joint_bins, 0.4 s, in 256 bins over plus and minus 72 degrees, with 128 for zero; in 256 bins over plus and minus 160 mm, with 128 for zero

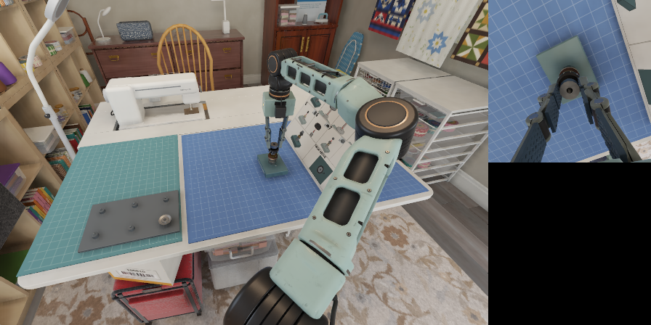R joints 82 66 84 75 -66 90 -155, 453 -405 128, 0 -1 -100, -55 -84 1, 29. Torso joints 231. Base. Camera -13 84 615, 60 -45 -66, -60 -80 0

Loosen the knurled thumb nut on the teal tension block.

126 122 119 127 136 123 201 77 128 128 128 128
